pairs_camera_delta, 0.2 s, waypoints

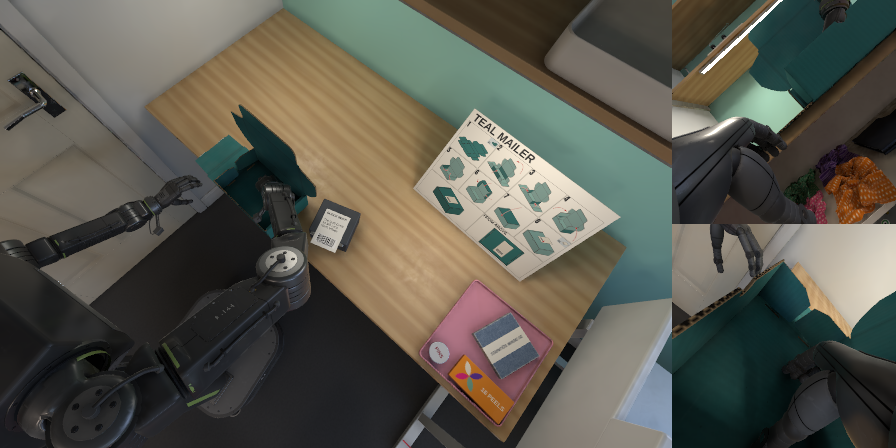R -211 -88 1013, 7 26 96, -62 -75 25, 77, tips 12 -7 104, 17 82 106, 3 83 105, -10 86 102, -23 85 87. L -482 -106 1074, 51 -17 84, -55 68 48, 69, tips 12 2 104, 18 -80 105, 4 -80 105, -10 -80 102, -23 -81 89. Base. Camera 1736, 1 -34 -94

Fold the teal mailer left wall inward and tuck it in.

R: position x=+1 y=+5 z=+9 rotation rx=-0.1 ry=-0.5 rz=-0.2 grip=-1 thumb thumb_x=+0 thumb_y=+2 thumb_z=+0 index index_x=+0 index_y=+3 index_z=-1 middle middle_x=+0 middle_y=+1 middle_z=+0 ring ring_x=+0 ring_y=+0 ring_z=+0 little little_x=+0 little_y=+0 little_z=+0 | L: position x=+20 y=-17 z=+20 rotation rx=+0.0 ry=+0.1 rz=+0.1 grip=-1 thumb thumb_x=+1 thumb_y=+0 thumb_z=-1 index index_x=+0 index_y=-1 index_z=+0 middle middle_x=+0 middle_y=+0 middle_z=+0 ring ring_x=+0 ring_y=+0 ring_z=+0 little little_x=-1 little_y=-1 little_z=+0 | base forward=+0 left=+0 turn_left=+0.0
